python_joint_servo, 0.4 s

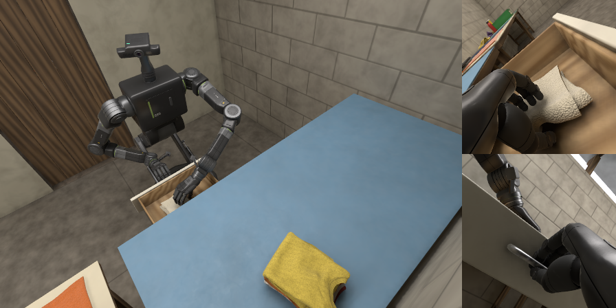R joints -29 28 -36 117 -121 -52 120, 304 -150 711, 88 -1 -47, 47 2 88, 0, tips 14 43 123, 21 51 124, 4 48 124, -13 51 122, -29 56 110. L joints 77 11 -96 75 115 -29 -53, 466 -159 712, 0 -32 -95, 1 95 -32, 51, tips 15 -13 125, 21 -80 125, 4 -78 125, -13 -76 122, -29 -79 110. Torso joints 195. Base. Camera 1264 -354 1712, -61 39 -69, 61 79 -9
right.servo_j([-0.508, 0.486, -0.626, 2.048, -2.112, -0.906, 2.101])
right.gripper.move(0.000)
right.move_thumb(0.014, 0.043, 0.123)
right.move_index(0.021, 0.051, 0.124)
right.move_middle(0.004, 0.048, 0.124)
right.move_ring(-0.013, 0.051, 0.122)
right.move_little(-0.029, 0.056, 0.110)
left.servo_j([1.344, 0.187, -1.678, 1.306, 2.000, -0.501, -0.920])
left.gripper.move(0.051)
left.move_thumb(0.015, -0.013, 0.125)
left.move_index(0.021, -0.080, 0.125)
left.move_middle(0.004, -0.078, 0.125)
left.move_ring(-0.013, -0.076, 0.122)
left.move_little(-0.029, -0.079, 0.110)
torso.move(0.195)
base.move(0.000, 0.000, 0.000)

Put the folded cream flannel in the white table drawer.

right.servo_j([-0.510, 0.484, -0.627, 2.049, -2.110, -0.908, 2.106])
right.move_thumb(0.017, 0.068, 0.111)
right.move_index(0.020, 0.040, 0.119)
right.move_middle(0.004, 0.045, 0.122)
right.move_ring(-0.012, 0.046, 0.120)
right.move_little(-0.027, 0.052, 0.109)
left.servo_j([1.409, 0.165, -1.740, 1.311, 1.960, -0.508, -0.817])
left.gripper.move(0.053)
left.move_index(0.021, -0.080, 0.126)
left.move_middle(0.004, -0.080, 0.125)
left.move_ring(-0.012, -0.080, 0.122)
left.move_little(-0.028, -0.082, 0.109)
